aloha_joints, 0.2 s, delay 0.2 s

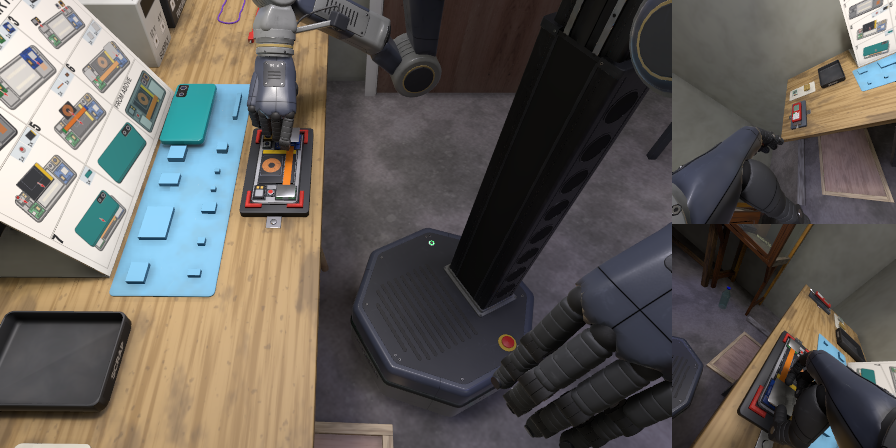R joints 57 3 -41 119 40 -107 -62, 353 -176 875, 3 -1 -100, 46 89 0, 17, tips 17 23 106, 17 67 107, 6 44 66, -10 41 59, -21 40 54. L joints -95 -66 145 125 79 -114 19, 334 359 1116, 0 0 -100, -100 0 0, 96, tips 15 12 123, 21 -106 124, 4 -106 125, -13 -107 122, -28 -104 102. Torso joints 588. Base. Camera 536 389 1420, -26 -53 -81, -89 45 -1
[-1.662, -1.155, 2.528, 2.174, 1.381, -1.989, 0.323, 1.00, 0.015, 0.012, 0.123, 0.021, -0.106, 0.124, 0.004, -0.106, 0.125, -0.013, -0.107, 0.122, -0.028, -0.104, 0.102, 0.995, 0.061, -0.710, 2.076, 0.702, -1.865, -1.089, 0.18, 0.017, 0.023, 0.106, 0.017, 0.067, 0.107, 0.006, 0.044, 0.066, -0.010, 0.041, 0.059, -0.021, 0.040, 0.054, 0.588, 0.000, 0.000, 0.000]

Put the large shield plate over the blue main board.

[-1.662, -1.155, 2.528, 2.174, 1.381, -1.989, 0.323, 1.00, 0.015, 0.012, 0.123, 0.021, -0.106, 0.124, 0.004, -0.106, 0.125, -0.013, -0.107, 0.122, -0.028, -0.104, 0.102, 0.997, 0.041, -0.707, 2.069, 0.684, -1.848, -1.093, 0.16, 0.017, 0.024, 0.105, 0.017, 0.065, 0.106, 0.006, 0.044, 0.067, -0.010, 0.041, 0.060, -0.021, 0.040, 0.054, 0.588, 0.000, 0.000, 0.000]
